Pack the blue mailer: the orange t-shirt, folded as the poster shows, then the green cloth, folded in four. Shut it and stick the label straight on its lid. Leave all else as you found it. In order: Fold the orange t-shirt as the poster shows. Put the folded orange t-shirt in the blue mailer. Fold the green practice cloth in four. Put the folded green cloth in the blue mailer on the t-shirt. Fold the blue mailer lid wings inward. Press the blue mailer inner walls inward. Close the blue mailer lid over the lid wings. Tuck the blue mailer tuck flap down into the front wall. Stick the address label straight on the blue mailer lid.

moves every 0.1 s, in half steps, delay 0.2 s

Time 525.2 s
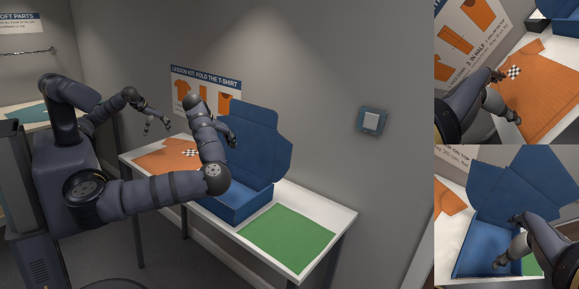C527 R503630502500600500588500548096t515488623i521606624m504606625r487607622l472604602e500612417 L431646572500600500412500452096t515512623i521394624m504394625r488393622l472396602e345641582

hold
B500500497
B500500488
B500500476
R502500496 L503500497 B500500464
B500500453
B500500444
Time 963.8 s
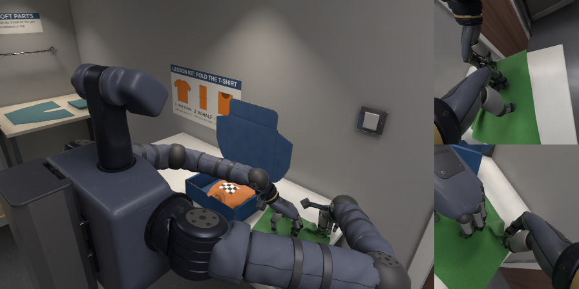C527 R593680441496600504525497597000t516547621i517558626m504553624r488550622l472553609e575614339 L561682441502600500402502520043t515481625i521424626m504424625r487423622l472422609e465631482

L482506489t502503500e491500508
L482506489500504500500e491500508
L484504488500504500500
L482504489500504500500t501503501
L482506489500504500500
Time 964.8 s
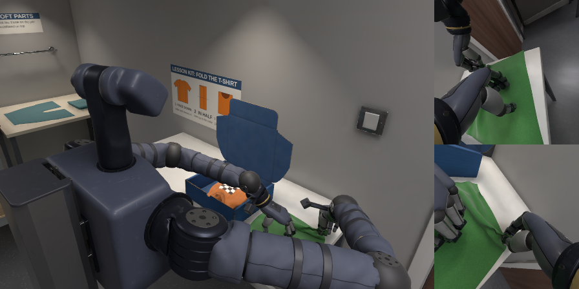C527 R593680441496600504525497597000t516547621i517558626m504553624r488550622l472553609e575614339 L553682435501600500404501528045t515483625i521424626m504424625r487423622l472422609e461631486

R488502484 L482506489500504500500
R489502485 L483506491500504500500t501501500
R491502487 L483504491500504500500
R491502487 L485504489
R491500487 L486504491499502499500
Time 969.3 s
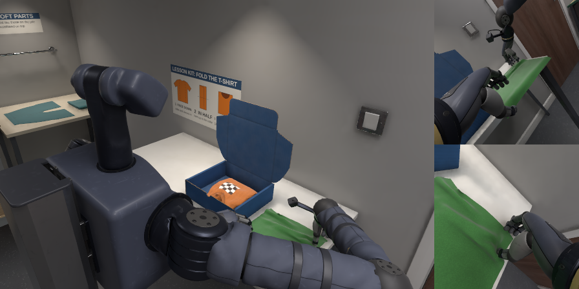C527 R589682436498600503554499584048t515515624i521578625m504579625r488577622l472580609e574615336 L521676427550585515418553477058t515490624i521417626m504417625r487416622l472414609e435658484

R501504504t500496500m500504500r500503500 L499516499503490489500
L500518500505490487500
R501496501m501500500 L500520500503492489500
R501488501 L501520501505492490500
R500474500506498497500m500498500 L503520503505492490500
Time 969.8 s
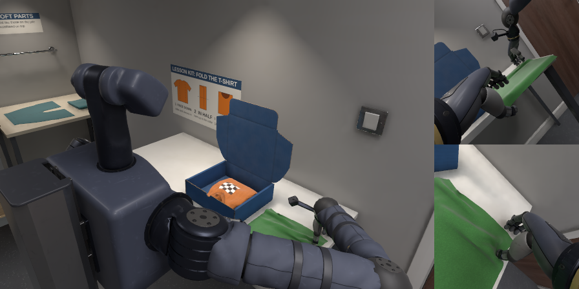C527 R590682437497600502554500584057t515511625i521581625m504585625r488581622l472584609e574615337 L521681427558578522427562472059t515490624i521416626m504416625r487415622l472413609e433664479

R497464497510496493500t500501500m500497500 L503520503503492492500
R491460490512496492500 L503518503502494493500
R487462485513496491500m500498500 L501516501503496494500
R489476491509498495500 L501510501
hold
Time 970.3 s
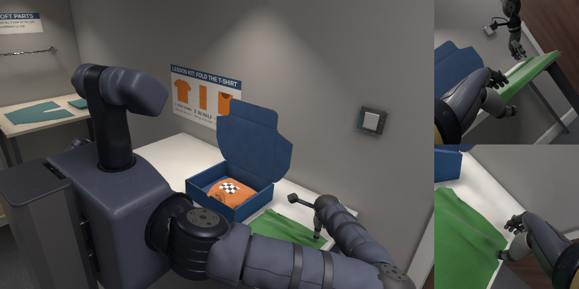C527 R588673436503599511552489585055t515512625i521581625m504582625r488581622l472584609e573613330 L522686428562573529434569469059t515490624i521416626m504416625r487415622l472413609e431668475

hold
hold
hold
hold
R493498493503498497500r500501500
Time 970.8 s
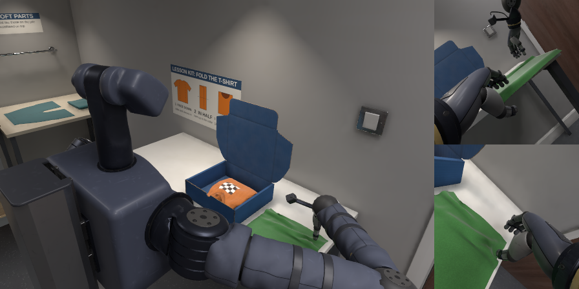C527 R588672435503599512551488585055t515512625i521581625m504581625r488581622l472584609e573613329 L522687428562572529434569470059t515490624i521416626m504416625r487415622l472413609e431668475

R487496485506498497500m500501500
R483494478506498497500
R480494475507496496500t500499500i500501500r500501500l500501500
R477494475507496496500
R476494473507496496500i500502500m500501500r500501500l501502500
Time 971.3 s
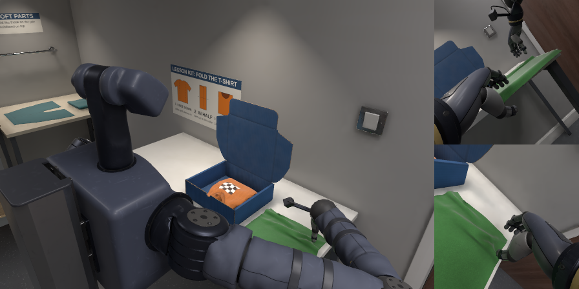C527 R584671431506598517549482585055t515512625i521582625m504582625r488582622l472584609e571612323 L522687428562572529434569470059t515490624i521416626m504416625r487415622l472413609e431668475

R474496472509496495500r500501500
R473496470510496493500t500499500m500502500r500502500
R470496467510496493500m500501500r500501500
R469496466509496495500t500498500i500501500m500501500r500501500l500501500
R466498466510494493500
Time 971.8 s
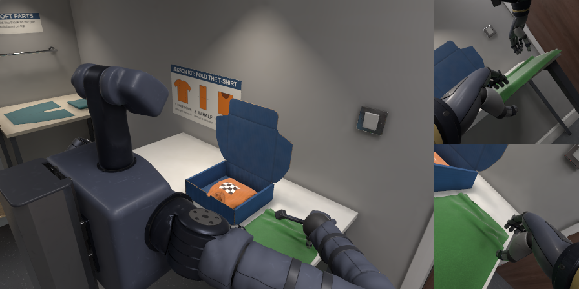C527 R577669423511596526545472585058t515511625i521583625m504584625r488584622l473586609e566611312 L522687428562573529434569470059t515490624i521416626m504416625r487415622l472413609e431668475

R465500464512494492500
R462502461513494494500
R461502460516494494500
R458504457516494494500
R457506455515494492500
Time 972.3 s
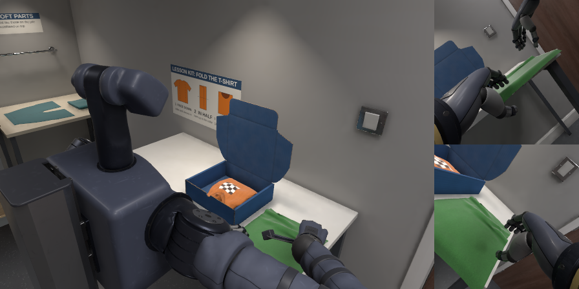C527 R567669414515591538538459583060t515509625i521584625m504584625r488584622l473587609e558607300 L522687428562573529434569470059t515490624i521416626m504416625r487415622l472413609e431668475

R460508456516492491500
R462508459517492492500
R466508466517492492500e477494478
R472510472517494492500 Le506498500
R477516478516494494500 L503500503
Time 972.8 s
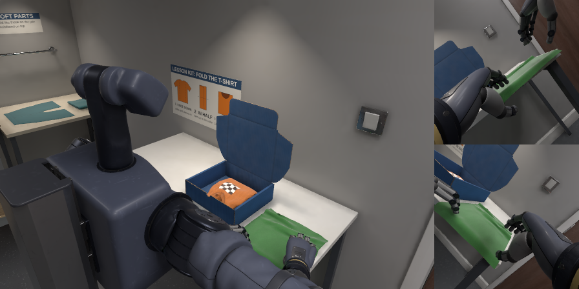C527 R557671402519583553529444578060t515509625i521584625m504584625r488584622l473587609e550601291 L522687428562573529434569470059t515490624i521416626m504416625r487415622l472413609e431668475

R484524482514494495500 L507500507
R489538488513494496500 L509502510
R492548491510494496500 L512500511499498499500
R494548497509496498500 L514500512
R503542503506498497500 L512500513501500499500
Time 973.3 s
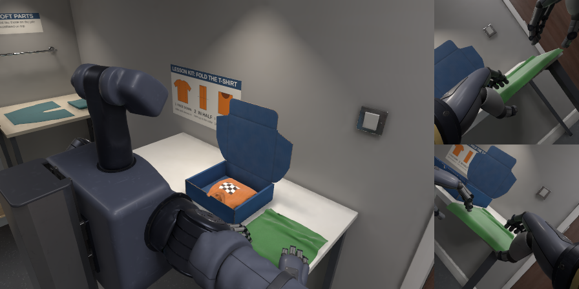C527 R552679398520574564522433571060t515509625i521584625m504584625r488584622l473587609e553605294 L524687430563572529435569469059t515490624i521416626m504416625r487415622l472413609e432667476

R511532512 L512500513
R517522519 L512500513
R520512519500500500500 L512500513e507490507
R520502519 L511500512e507490507
R519498518 L510500508e504494504
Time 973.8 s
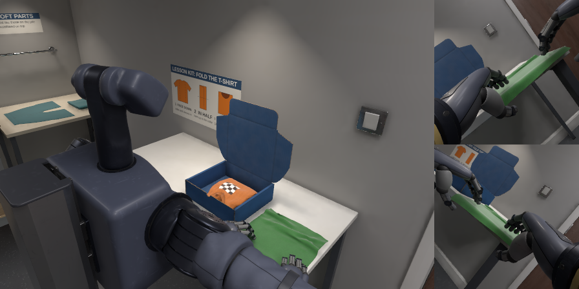C527 R555687401520572567521430569060t515509625i521584625m504584625r488584622l473587609e558612301 L527687433563572530435570469059t515490624i521416626m504416625r487415622l472413609e433665477

R515498516 L507500507
R509498510 L504500504
hold
L500500500
hold
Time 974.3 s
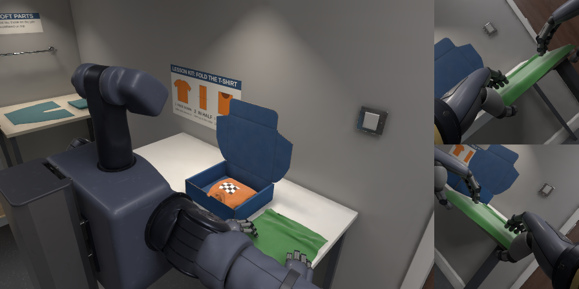C527 R559686405520572567521430569060t515509625i521584625m504584625r488584622l473587609e559612302 L529687435563572530435570469059t515490624i521416626m504416625r487415622l472413609e434664478

hold
R500496503 L504498502
R500492506i500499500l500499500 L507494502i500501500r500501500l500501500
R500488503t500501500m500499500 L503490500
R499488499t500503500i500497500m500497500r500497500l500497500 L496488496t500498500i500503500m500502500r500503500l500503500
R496486496t500506500i499497500m500498500 L490486492t500494500i500502500r500506500l500505500
R495486494t501515499i499492500m500496500r500494500l500494500 L488486489t500496500i500503500m500503500r500503500l500503500
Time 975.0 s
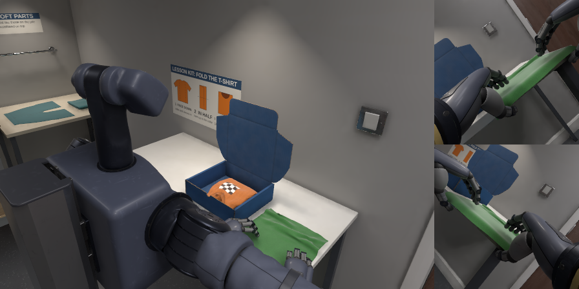C527 R559684405520572567521430569059t515509625i521583625m504584625r488584622l473586609e559611301 L530685435563572530435570469059t515490624i521417626m504416625r487416622l472414609e434664478

R495486491t502525496i499487499m500493499r500494500l500494500 L489484491t500494500i500503500r500505500l500505500
R495486491t500502500i500496500m500495500r500496500l500496500 L492482494t500486498i500508499m500505499r500505500l500504500
R497484497t499502500i500498500m500497500r500493500l500493500 L494482497t500499500i500501500m500501500l500504500
R501484501t498493501m500497500r500497500l500497500 L500482503t500490499i500506499m500504499r500505500l500504500e507492507
R504488502 L504484507t500502501i500502500m500503500r500502500l500502500e508490509
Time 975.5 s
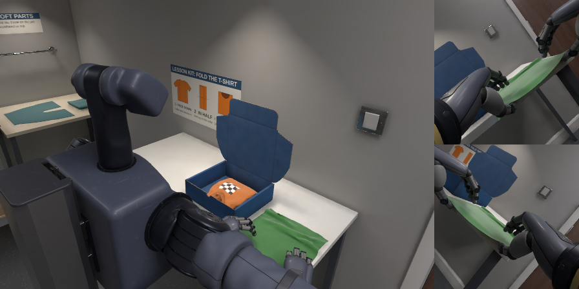C527 R558681403520572567521430569035t516525624i520573625m504576625r488577622l473579609e557608298 L527681433563572530435570470042t515479624i521424625m504421625r487423622l472422609e434664478

R507490505t500499500i501498500m500496500r500498500l500499500 L507488507t500497500m500501500r500502500l500503500e505492506
R507494505t500503500i500499500m499500500r500496500l500496500 L507494507t501487497i500508499m500504499r500503500l500503500
R507498505t500508499i500497500 L504498507t500497500i500504500m500504500r500505500l500505500
R507502502t500509499m500501500r500497500 L500502506i500503501
R506504500m500499500 L499504501t499502502i500502501m500507501r500505500l500505500
